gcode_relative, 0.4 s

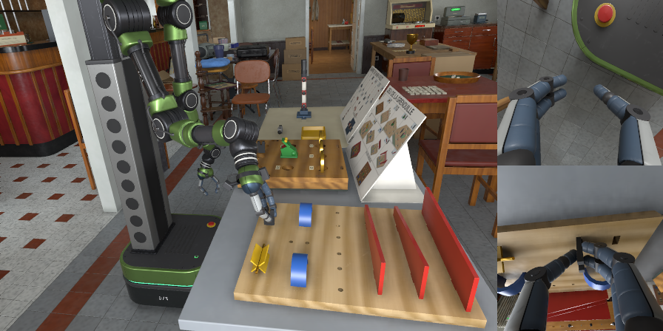R 567 -584 789, 35 -2 -94, 5 100 0, 3, tips 0 -10 145, 12 10 146, -12 10 146. L 126 280 381, 22 -11 -97, -93 -34 -17, 40, tips 0 29 146, 12 -28 147, -12 -28 147. Base. Camera 676 -1359 1284, -18 90 -40, 98 16 -7

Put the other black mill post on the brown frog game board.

T1 G91 G1 X-4.2 Y17.1 Z42.5 A0.0 B0.0 C0.0 S0.0
T2 G91 G1 X0.0 Y0.0 Z0.0 A0.0 B0.0 C0.0 S40.1
